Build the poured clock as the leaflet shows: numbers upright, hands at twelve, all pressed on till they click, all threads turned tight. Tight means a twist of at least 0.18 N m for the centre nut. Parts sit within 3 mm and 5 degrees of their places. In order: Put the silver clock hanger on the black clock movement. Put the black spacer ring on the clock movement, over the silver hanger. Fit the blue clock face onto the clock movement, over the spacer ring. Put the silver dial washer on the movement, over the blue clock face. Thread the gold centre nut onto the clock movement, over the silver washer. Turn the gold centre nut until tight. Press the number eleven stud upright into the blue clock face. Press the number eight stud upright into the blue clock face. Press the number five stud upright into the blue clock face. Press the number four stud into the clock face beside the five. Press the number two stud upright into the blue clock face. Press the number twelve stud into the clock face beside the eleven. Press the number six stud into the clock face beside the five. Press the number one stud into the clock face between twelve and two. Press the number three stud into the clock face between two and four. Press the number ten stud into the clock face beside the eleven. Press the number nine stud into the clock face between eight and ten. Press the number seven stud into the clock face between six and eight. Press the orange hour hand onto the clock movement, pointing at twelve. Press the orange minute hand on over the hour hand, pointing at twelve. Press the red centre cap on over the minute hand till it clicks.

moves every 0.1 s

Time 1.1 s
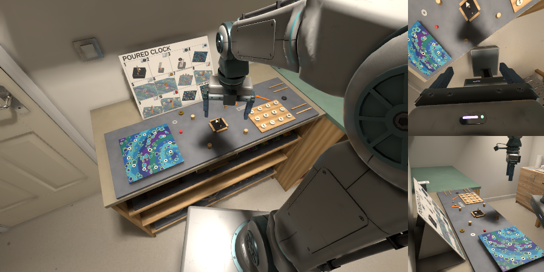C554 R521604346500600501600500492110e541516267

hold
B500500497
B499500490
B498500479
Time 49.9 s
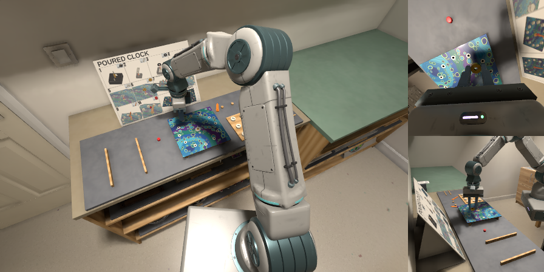C554 R479647387500600500491500600024e529545328

R529500487500460500500
R527499488500463501500e530494496
R524499489499466500500
R520500491500472500500
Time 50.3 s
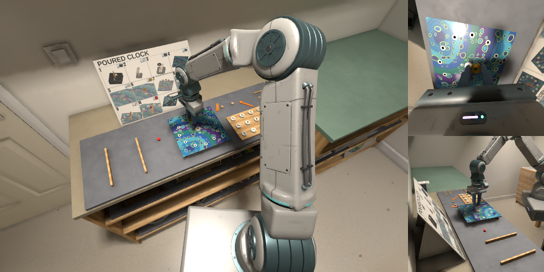C554 R491647381500600500440500580024e541542326

R515500493500479500500
R510500495500487500500
R506500498500492500500
R503500499500496500500
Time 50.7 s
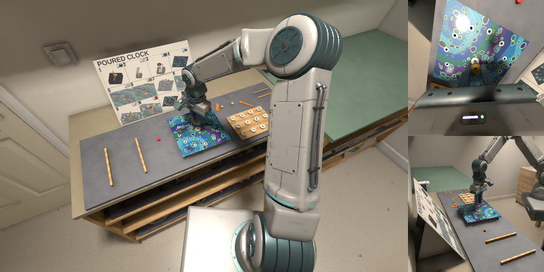C554 R497647379500600500420500560024e545540325

hold
hold
hold
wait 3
R500506499
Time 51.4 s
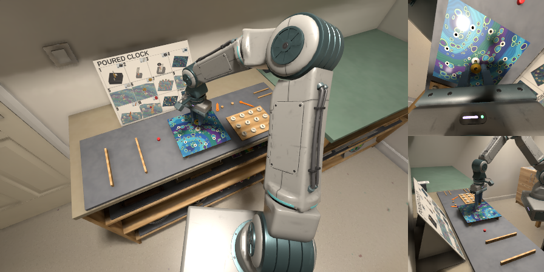C554 R497648379500600500419500559024e546540325

R500512499
R501515500
R501515500501500500500
R501513500
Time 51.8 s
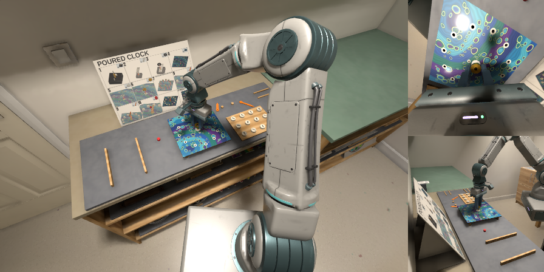C554 R497654378500600501419500559024e545542327

R500510500
R500508500
R500506499
R500505499
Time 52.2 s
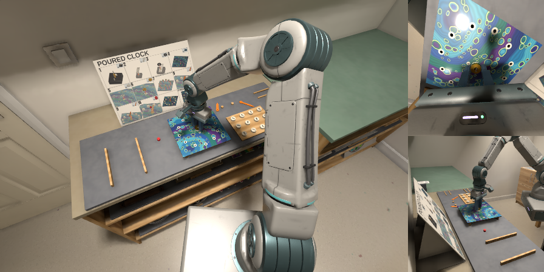C554 R497657378500600501420500559024e544544329

R500503500500502500500
R500502500500515500500
R500502500500530500500
R500502500500543500500
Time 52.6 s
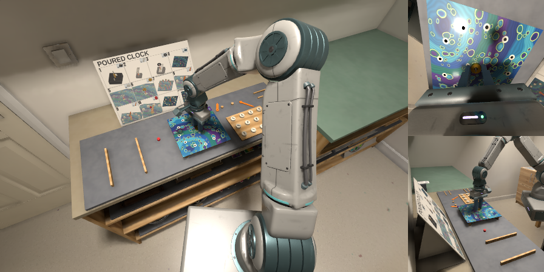C554 R497657379500600501439499579024e542543328

R500502500500551500500
R500502500500554500500
R501502500500555500500
R501502500500555500500
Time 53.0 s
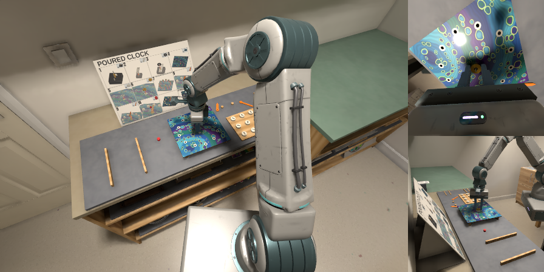C554 R497657378500600501510499600024e535541325

R501502500500556500500
R501502500500556500500
R501502500500555500500
R501503500500555499500
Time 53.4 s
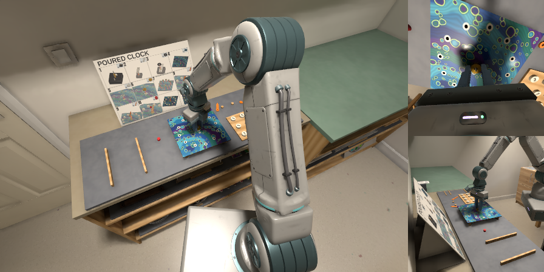C554 R497657378500600501577500564024e528539322

R502503501500555499500
R502503501500555500500
R502503501501556500500
R503503501501556499500
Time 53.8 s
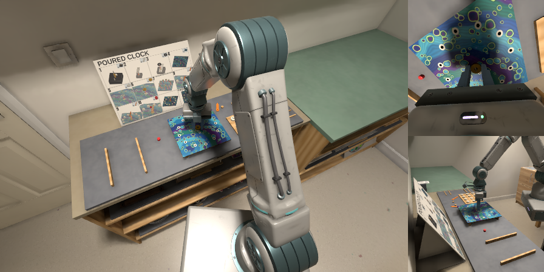C554 R497657378500600501600500492024e521539319

R502503500500555499500
R502503500500555500500
R503503500500555500500
R503502500500556499500
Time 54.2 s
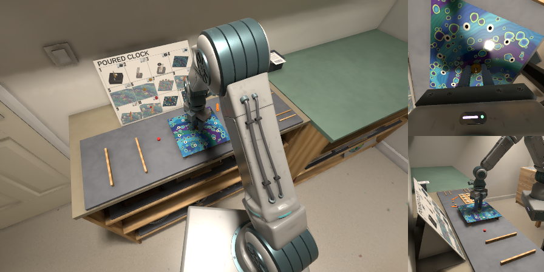C554 R497657378500600501566501425024e514539317

R503502500500556499500
R503502500500555499500
R503502500501555499500
R503502500501555499500
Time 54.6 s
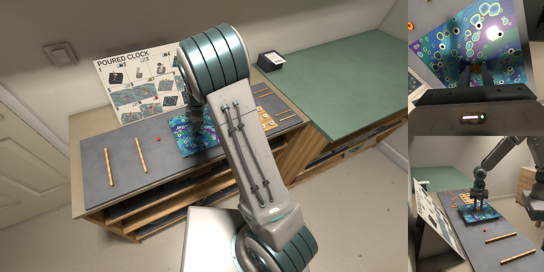C554 R497657378500600501494501400024e507540314

R503502500501556499500
R503502500501556499500
R503502500501555499500
R502502500501555500500
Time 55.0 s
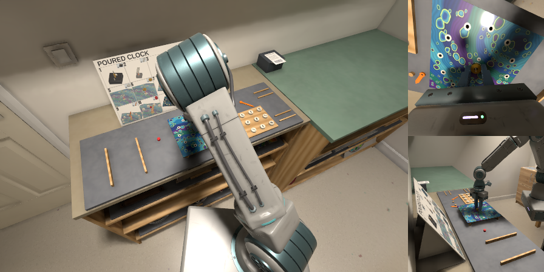C554 R497657378500600501426500433024e499543311

R502502500501554499500
R502502500501549499500
R502502500500540499500e479511494
R502502500500525499500
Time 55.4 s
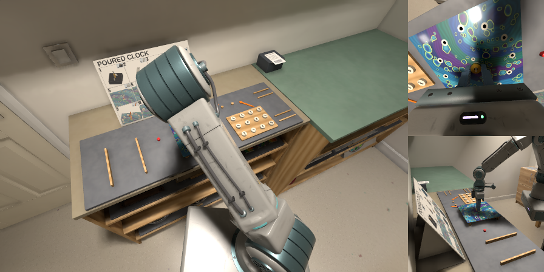C554 R497657378500600500401500489024e491546308

hold
hold
hold
R502502500500500500512
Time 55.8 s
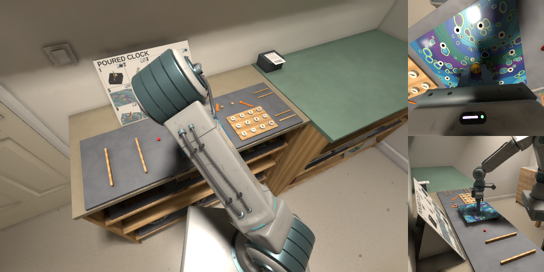C554 R497657378500600501400500493027e490547308

hold
hold
hold
R500499500500492499500
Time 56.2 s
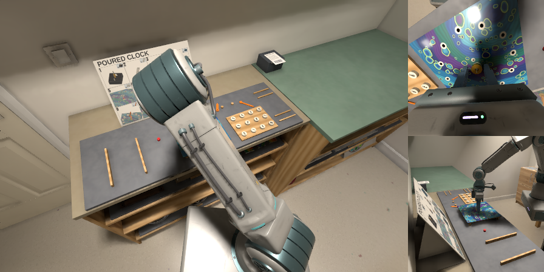C554 R497658378500600501400500493036e490547308

R500500500500476499500
R500500500499460500500
R500500500499450500500
R500499500499444500500
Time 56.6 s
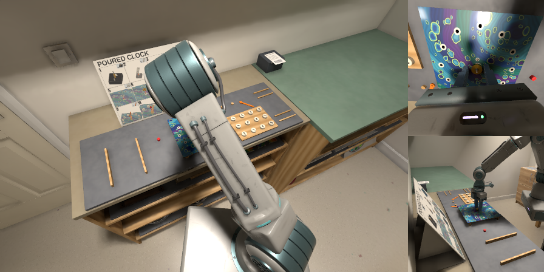C554 R497658378501600501421501439036e494545310

R500500499499442500500
R500500500499442501500
R501500500499442500500
R500499500499442500500
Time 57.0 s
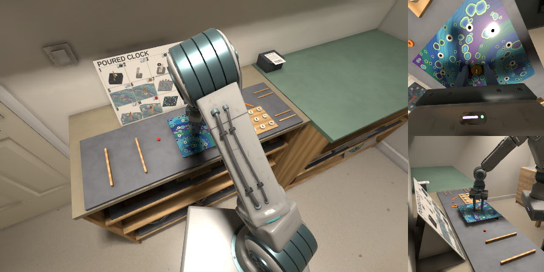C554 R497658378501600501493501400036e503542313

R499500500499442500500
R500500500499442501500
R501500500499442501500
R500500499499442500500
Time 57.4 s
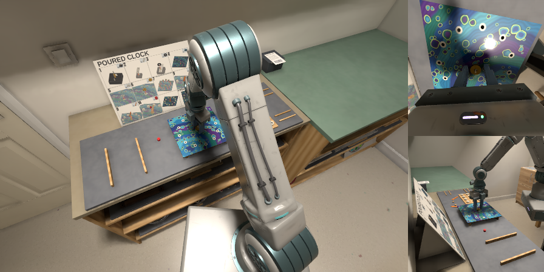C554 R497658378500600501569500427036e511540316

R499500500500442500500
R499500500500442500500
R501499500499442500500
R500500500499442500500
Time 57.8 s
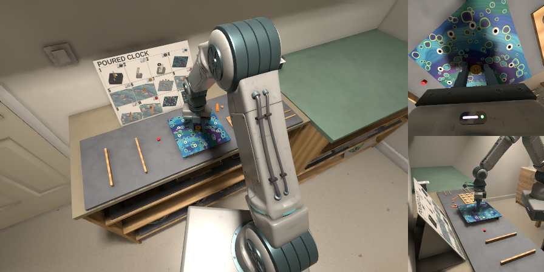C554 R497658378501600501600500491036e518539319

R500500500499442500500
R500500499499442500500
R500500500500442500500e515501506
R500500500500442501500
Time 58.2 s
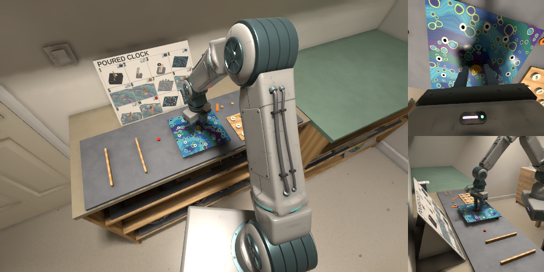C554 R497658378501600501574499568036e526539322

R500500500499442500500
R500499500499442500500
R499500500500442500500
R500500499500442501500
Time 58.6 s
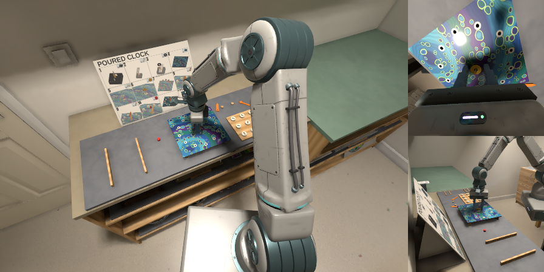C554 R497658378501600501489499599036e533541325

R500500499500442501500
R500499500500443500500
R500500500500442500500
R500500500500442500500
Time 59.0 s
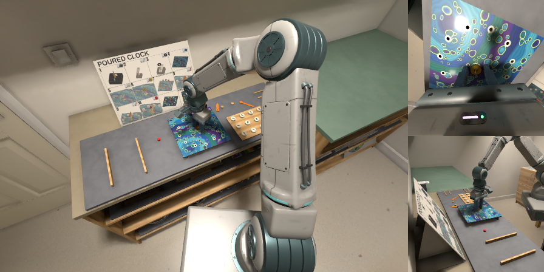C554 R497658378500600501419500559036e541543328

R501500500500442500500
R500500500500442500500
R499500500500442500500
R500500500500446501500
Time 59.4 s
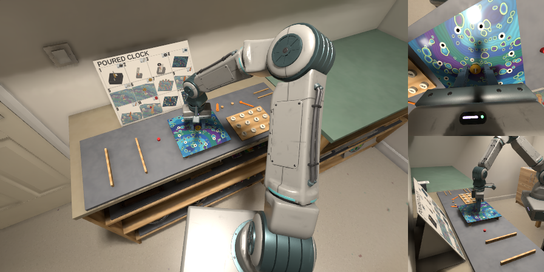C554 R497658378501600501402501481036e549547331

R500499500500452501500
R500499500500466500500
R500500500500484500500
R500500500500496500500
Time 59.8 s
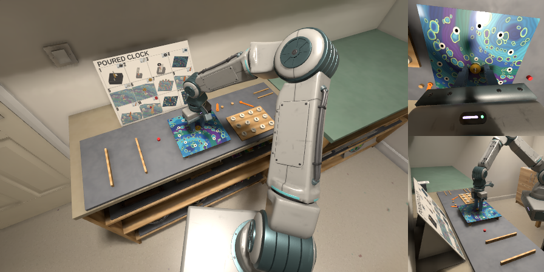C554 R497658378500600501417501445036e554550334

hold
R500500500
R500500500500500500476
R500500500
hold
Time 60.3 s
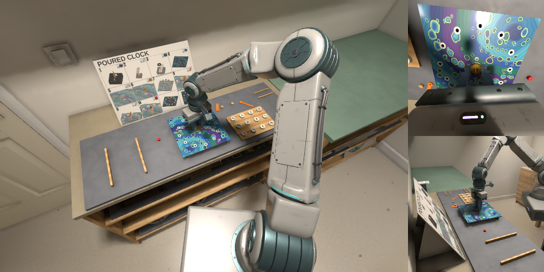C554 R497658378500600501417501444024e554550334

hold
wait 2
R500500500500516500500
R500500500500534500500
R500501500500547500500
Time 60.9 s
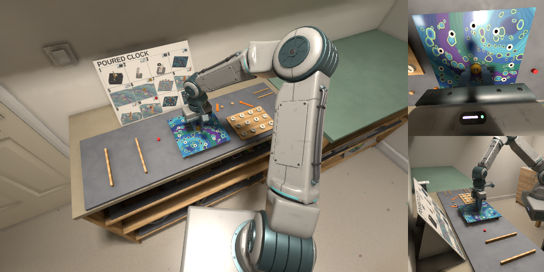C554 R497658378500600501407500464024e552549333

R500501499500554499500
R500501499500557499500
R500501499499558500500
R500501500499558500500
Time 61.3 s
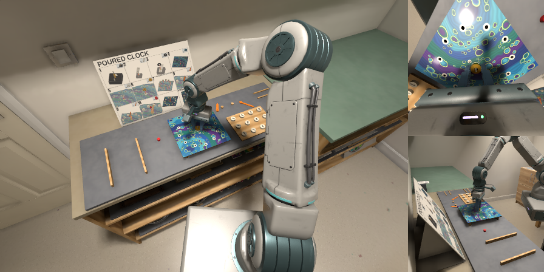C554 R497658378500600501409500541024e545544329

R500501500500558499500
R500501500500558499500
R500501500500558499500
R500501500500559500500
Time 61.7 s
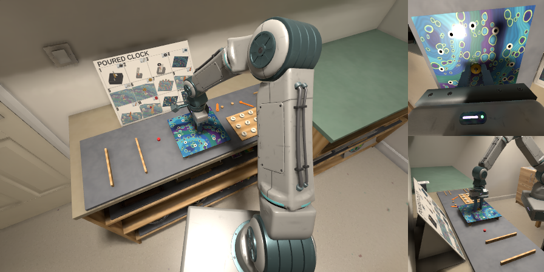C554 R497657378500600501469499595024e536541326

R500501500500558500500
R500501500500558500500
R500501500500558500500
R500502500500558500500
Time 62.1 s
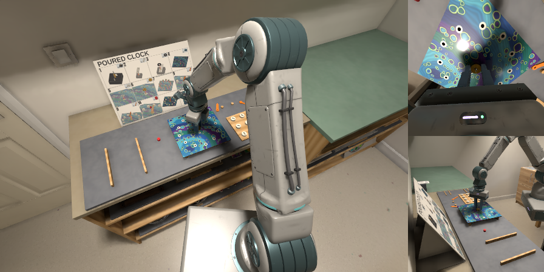C554 R497657378500600501540499592024e529539323

R500502500500558500500
R500502500500558500500
R501502501500558500500
R501502501500558500500
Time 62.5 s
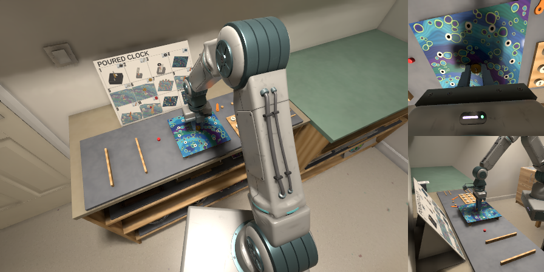C554 R497657378500600501595500533024e521539320

R501502501500559500500
R501502501500559499500
R501502500501558499500
R502502500501558499500
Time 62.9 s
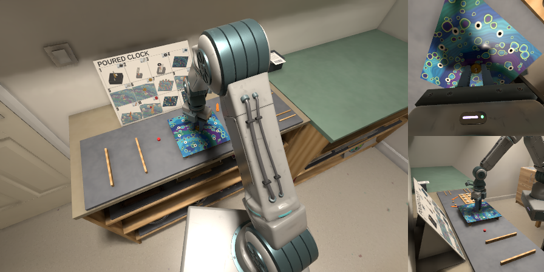C554 R497657378500600500588500452024e513539317

R502501501501558500500
R502501501501558500500
R502501501501558499500
R502501501501558499500
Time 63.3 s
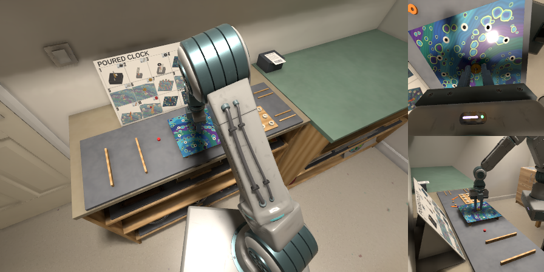C554 R497658378500600500514500401024e506541314

R502501500501558499500
R502501500501559499500
R502501500501559499500
R502501501501558499500
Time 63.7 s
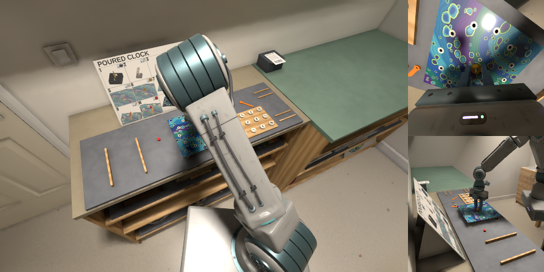C554 R497658378500600500436500423024e498543311

R502501501502557499500
R502501500502551499500
R502501500501542499500e480511492
R502501500500525499500
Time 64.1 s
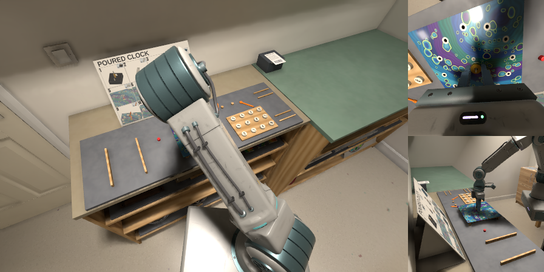C554 R497658378499600501401499485024e490547308

hold
R501501500
R501501500500500499500
hold
hold
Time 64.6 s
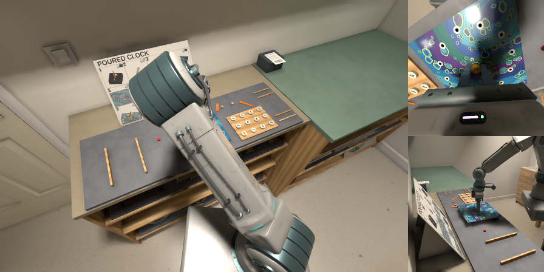C554 R497658378500600501400500494024e489548307

R501501500500500499512
hold
hold
hold
